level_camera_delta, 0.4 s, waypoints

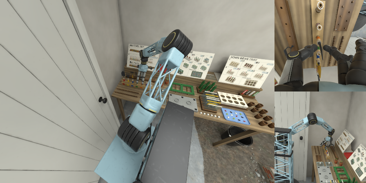R 60 708 838, -4 99 -11, -28 -12 -95, 18, tips 0 -21 175, 30 114 165, 0 20 178, -30 112 166. Base. Head -63 49. Camera 873, 0 75 66, 100 0 0

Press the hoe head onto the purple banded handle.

R500489500501500499501t500499500i500510492m500500500r500512491 B500500500 E500500
